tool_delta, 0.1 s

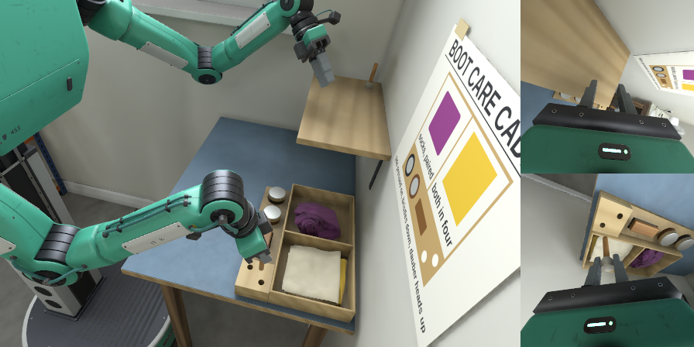R 47 563 380, 40 91 12, -29 1 96, 22. L 195 334 751, 44 71 -54, 6 -63 -77, 38. Base. Camera 731, 5 66 75, 100 -7 0

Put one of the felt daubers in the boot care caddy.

R510498524501501500478 L522488498504511509500 B500500500
